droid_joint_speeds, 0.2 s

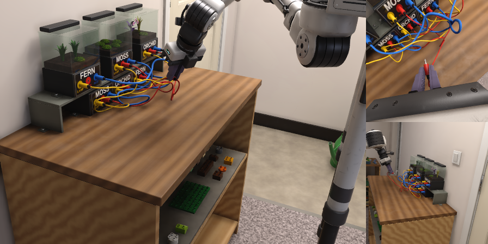R joints 54 110 -87 140 78 -91 117, 632 37 139, 43 -26 -86, -50 -87 1, 12. Torso joints 600. Camera 166 1032 525, 35 -83 -44, -91 -42 5

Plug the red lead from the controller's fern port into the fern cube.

[-0.32, -0.04, 0.01, -0.35, -0.09, 0.33, -0.82, 1.00, 0.000]
